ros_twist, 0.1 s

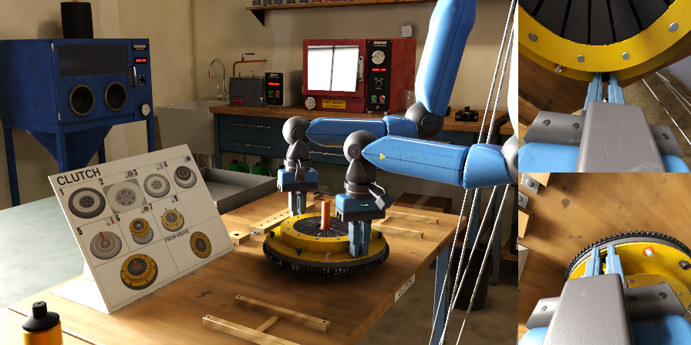R 463 -193 900, 0 0 -100, -97 -23 0, 11. L 338 50 901, 0 0 -100, -97 -24 0, 11. Base. Camera 515 1194 1343, 3 -97 -23, -100 -3 -1

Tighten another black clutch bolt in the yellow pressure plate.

right_twist: {linear: {x: -0.014, y: 0.003, z: -0.001}, angular: {x: -0.03, y: 0.02, z: -2.25}}
right_gripper: {position: 0.000}
left_twist: {linear: {x: 0.017, y: -0.003, z: 0.000}, angular: {x: 0.00, y: 0.00, z: -2.24}}
left_gripper: {position: 0.000}
cmd_vel: {linear: {x: 0.000, y: 0.000}, angular: {z: 0.00}}
